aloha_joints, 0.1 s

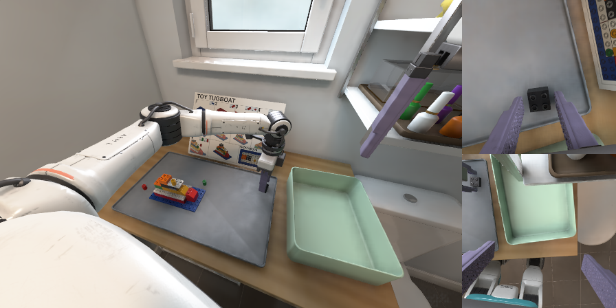R joints 136 25 -106 85 -50 98 -122, 426 -112 359, 0 0 -100, 0 -100 0, 128. L joints 84 25 -92 77 -94 85 -34, 538 134 38, 0 0 -100, 100 8 0, 45. Torso joints 373. Base. Head 31 40. Camera 142 44 512, 65 40 -64, 52 -85 0
[1.467, 0.441, -1.602, 1.335, -1.641, 1.476, -0.595, 0.35, 2.366, 0.432, -1.847, 1.492, -0.869, 1.719, -2.131, 1.00, 0.373, 0.000, 0.000, 0.000, 0.549, 0.699]

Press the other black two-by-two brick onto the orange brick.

[1.448, 0.438, -1.610, 1.327, -1.655, 1.456, -0.597, 0.35, 2.366, 0.432, -1.847, 1.492, -0.869, 1.719, -2.130, 1.00, 0.373, 0.000, 0.000, 0.000, 0.549, 0.699]
